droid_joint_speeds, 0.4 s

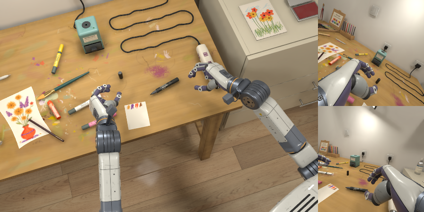R joints 23 14 -22 102 -149 47 -152, 632 -41 879, 31 60 -73, 91 5 42, 28, tips 15 26 124, 23 69 126, 6 69 125, -10 40 66, -22 39 59. L joints 19 25 -11 101 16 -45 85, 682 242 882, 62 -62 -47, -72 -70 -3, 28, tips 15 -25 124, 23 -69 126, 7 -69 125, -10 -40 66, -21 -39 59. Torso joints 635. Camera 93 222 1943, 42 -10 -90, -30 -95 -4

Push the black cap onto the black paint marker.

[0.61, -0.09, -0.71, -0.59, -0.45, 0.20, 0.39, 0.69, 0.000, 0.000, 0.000, 0.000, 0.000, 0.000, 0.000, 0.000, 0.000, 0.000, 0.000, 0.000, 0.000, 0.000, 0.000, 0.45, -0.12, -0.28, -0.70, 0.11, 0.11, -0.24, 0.68, 0.000, 0.000, 0.000, 0.000, 0.000, 0.000, 0.000, 0.000, 0.000, 0.000, 0.000, 0.000, 0.000, 0.000, 0.000, 0.002]
